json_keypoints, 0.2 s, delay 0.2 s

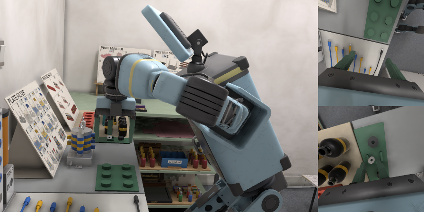R 447 -274 43, 0 0 -100, 0 100 0, 31. L 441 273 186, 0 0 -100, -100 1 0, 88. Base. Camera 467 1206 484, -16 -97 -20, -99 14 9
{"right": {"points": [446.5, -274.1, 163.0, 446.7, -299.4, 43.0, 446.7, -248.4, 43.0]}, "left": {"points": [440.6, 272.8, 305.9, 386.5, 273.4, 185.9, 495.0, 272.7, 186.0]}, "base": [0.0, 0.0, 0.000]}

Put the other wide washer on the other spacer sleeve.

{"right": {"points": [447.2, -273.7, 162.7, 437.6, -297.2, 42.7, 457.1, -250.1, 42.8]}, "left": {"points": [440.4, 272.6, 305.6, 386.2, 273.3, 185.6, 494.7, 272.6, 185.7]}, "base": [-0.1, 0.1, 0.000]}
